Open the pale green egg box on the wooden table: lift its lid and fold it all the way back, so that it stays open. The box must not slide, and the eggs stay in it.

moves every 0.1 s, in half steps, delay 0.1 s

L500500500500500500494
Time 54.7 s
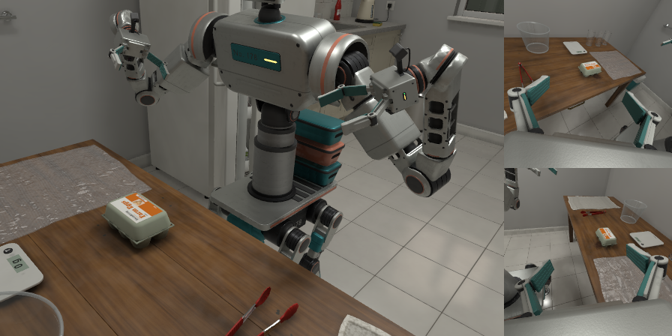C526 R420574558543541420423471444144e396619655 L546568460410541486483495598144e625619494

L485506494502498496500
L462514486503494493483
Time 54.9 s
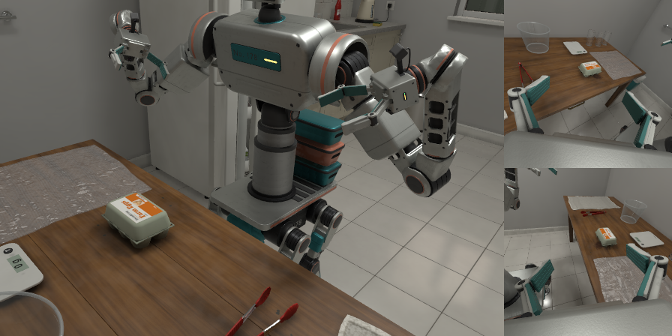C526 R420574558542541419423471444144e396619655 L546568459410541486483495598138e625619494

L434524477505490487500
L409534473508484482489
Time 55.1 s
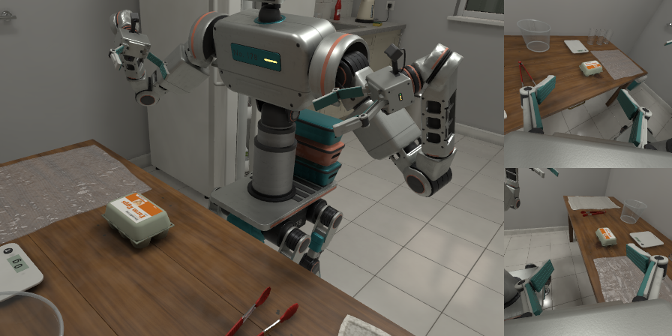C526 R420574558542541419423471444144e396619655 L541570458412544485480494598127e625617492

L392540474509482478500
L383544479512480477489e495428429
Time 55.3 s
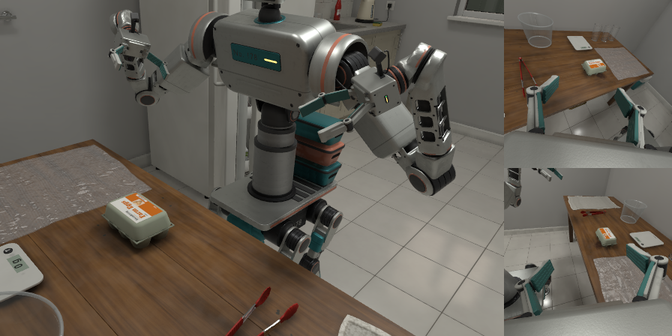C526 R420574558542541419423471444144e396619655 L532573455415550482475493597116e626613487

L382546488512478477500e491414423
L385546495509478478500e496386420
